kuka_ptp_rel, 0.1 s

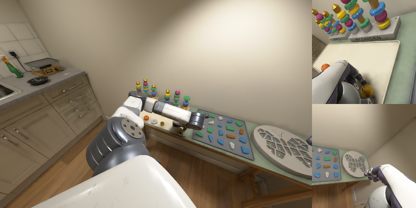R joints 116 15 -78 101 -98 101 -96, 477 31 424, 0 0 -100, 100 0 0, 96, tips 15 -12 123, 21 106 124, 4 106 125, -13 107 122, -28 104 102. L joints 43 61 -64 114 39 -111 135, 436 389 24, 1 0 -100, -2 -100 0, 15, tips 15 -24 124, 15 -65 126, 7 -43 74, -10 -40 66, -21 -39 60. Torso joints 688. Base. Head 63 40. Camera 89 76 610, 35 68 -64, 89 -46 0

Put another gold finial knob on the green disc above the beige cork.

L: GRIP(0.0)
L: SET_thumb({thumb_x 0.0, thumb_y -4.8, thumb_z -1.9})
L: SET_index({index_x 0.5, index_y 4.4, index_z -2.0})
L: SET_middle({middle_x 0.0, middle_y 0.0, middle_z -2.0})
L: SET_ring({ring_x 0.0, ring_y 0.0, ring_z -1.0})
L: SET_little({little_x 1.0, little_y 1.0, little_z -1.0})
